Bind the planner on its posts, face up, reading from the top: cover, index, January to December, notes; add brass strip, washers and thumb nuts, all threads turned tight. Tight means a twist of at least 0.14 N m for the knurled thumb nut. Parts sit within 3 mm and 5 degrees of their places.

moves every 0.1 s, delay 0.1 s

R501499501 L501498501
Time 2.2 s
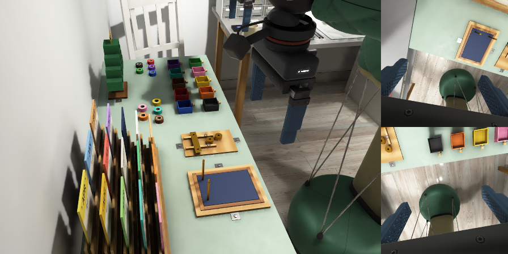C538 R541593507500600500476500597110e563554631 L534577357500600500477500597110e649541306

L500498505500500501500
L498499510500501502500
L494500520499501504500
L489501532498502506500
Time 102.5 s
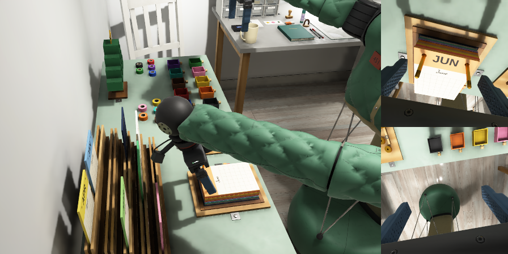C538 R541593508500600500476500597110e562575626 L513652397535594505484500599110e605590332

L495473498497500518500
L490479497497500518500e509490494
L486485497497500519500e509493494
L483487496497500519500
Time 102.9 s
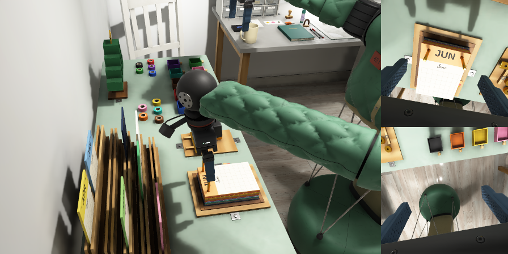C538 R541593508500600500476500597110e562575626 L511641396509600501484500599110e612584326

L482490496497500519500
L481491496497500519500
L481491496497500519500
L481490496497500519500
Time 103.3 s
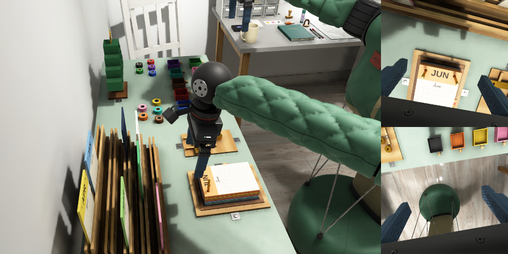C538 R541593508500600500476500597110e562575626 L502637394480598497484500599110e617582323

L481490497496501519500
L481490496497500519500
L481489496497500519500
L482489495497500519500
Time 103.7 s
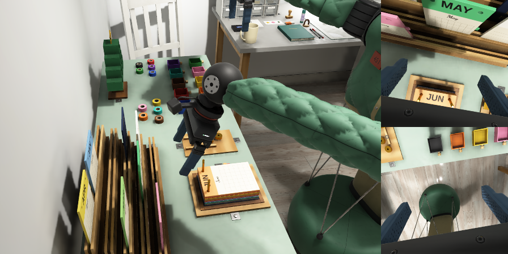C538 R541593508500600500476500597110e562575626 L494633393454589493484500599110e620583320

L482489497497500519500e500506499
L482488496497500519500
L482487496496500519500
L483489496496500519500
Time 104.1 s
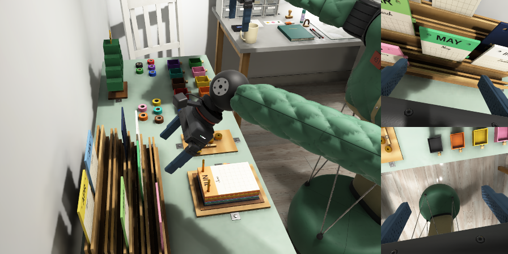C538 R541593508500600500476500597110e562574626 L485628391432572489484500599110e622585319

L483489496497500519500
L485489496497500518500
L488490498498500514500
L493493499498500510500
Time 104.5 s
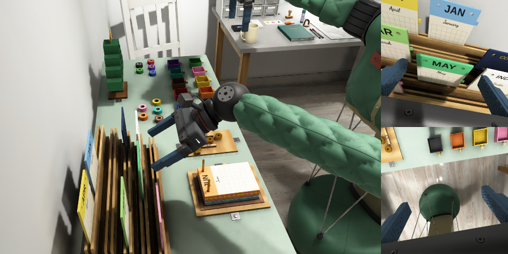C538 R541593508500600500476500597110e562575626 L477624390415551486484500599110e623590318

L497495500499500505500
hold
L501498500500500501500
hold
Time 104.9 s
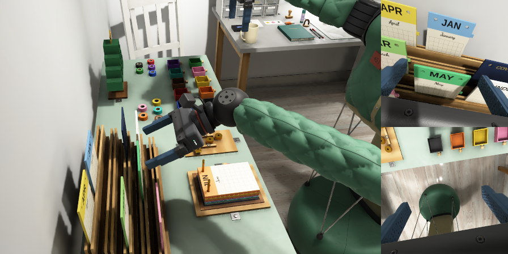C538 R541593508500600500476500597110e562574626 L475623389411543486484500599110e623593317

hold
L498501500
L495503499
L492507499
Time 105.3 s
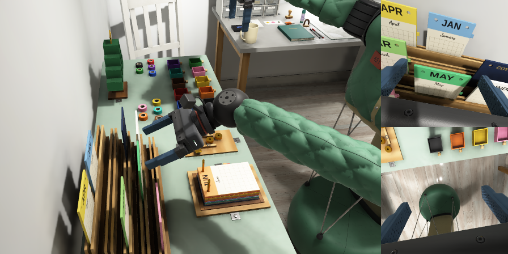C538 R541593508500600500476500597110e562574626 L475623389410542486484500599110e623593317

L490510498
L491514498
L494514499
L498511499
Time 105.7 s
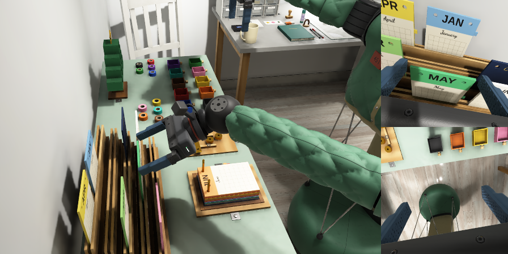C538 R541593508500600500476500597110e562574626 L470628389410542486484500599110e620596319

L499507500
L500502500
hold
hold
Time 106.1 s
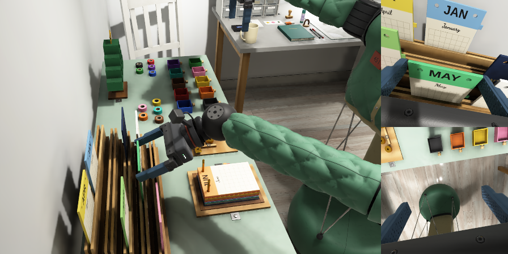C538 R541593508500600500476500597110e562574626 L469632388410542486484500599110e619598320

L501499500500500500490
hold
hold
hold
L502495500
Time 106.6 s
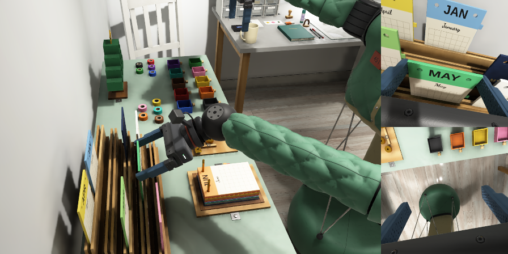C538 R541593508500600500476500597110e562574626 L469632388410542485484500599104e619598320

L502489500e496493503
L501482500e495491504
L501476501
L501472501
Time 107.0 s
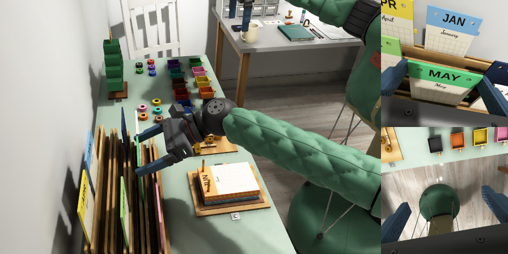C538 R541593508500600500476500597110e562574626 L469627388410542485484500599104e619595320

L501464500
L501457500500500499500
L502451500500500498500
L504458501501500494500
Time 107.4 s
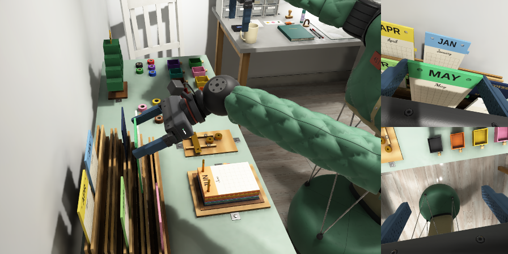C538 R541593508500600500476500597110e562575626 L469612388411543486484500599104e620589320

L507474501503500488500
L509491502503500483500
L510502502503500481500e489484511
L510506502503500481500e487487512
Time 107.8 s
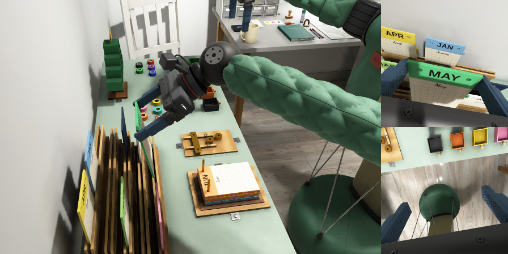C538 R541593508500600500476500597110e562575626 L472603389421560487484500599104e619579322

L510506502503500481500
L512508502504500481500
L513508502504500482500
L516510503503500482500
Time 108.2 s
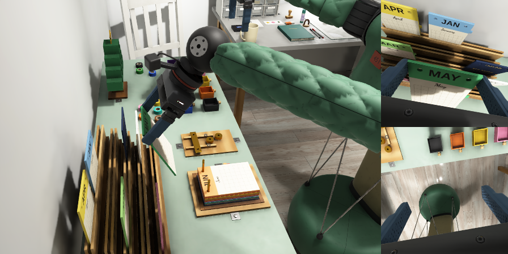C538 R541593508500600500476500597110e562574626 L476607390441580491484500599104e616573326

L518513503503500482500
L520516503503500481500
L523519504503500481500
L526521505503499481500
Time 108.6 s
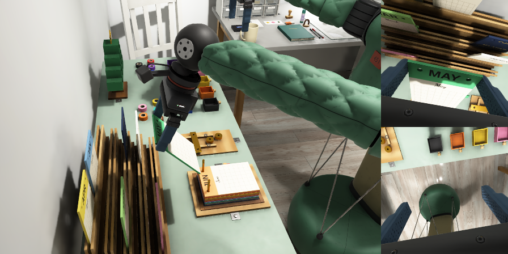C538 R541593508500600500476500597110e562574626 L484614391465593495485500599104e612573329

L527523505503500481500
L528523505503500481500
L527523505503500481500
L527521505503500481500e489510508
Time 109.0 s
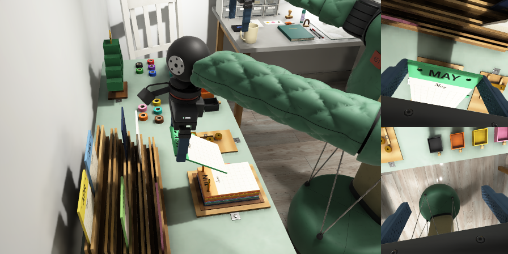C538 R541593508500600500476500597110e562574626 L495624393492600498484500599104e610576330

L528522505504500481500e488511508
L527521505504500481500
L527520505503500482500
L525523504503500482500
